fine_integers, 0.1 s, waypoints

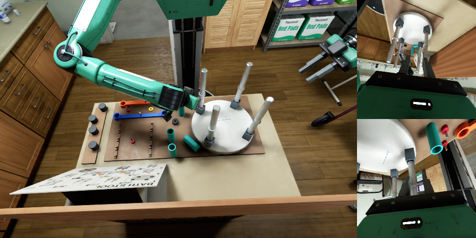R 432 -30 168, -52 45 -73, -65 -76 -1, 32. L 505 344 331, 6 -66 -75, 99 10 0, 34. Base. Camera 916 -107 766, -54 0 -84, 8 100 -5
43153,-3017,16832,-25340,9332,9986,3216,50468,34369,33064,16935,18794,-6474,3388,0,0,0

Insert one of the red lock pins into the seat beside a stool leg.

42021,-8186,17844,-26972,9201,7567,3216,49881,28436,35344,17191,18228,-6834,3388,38,61,3
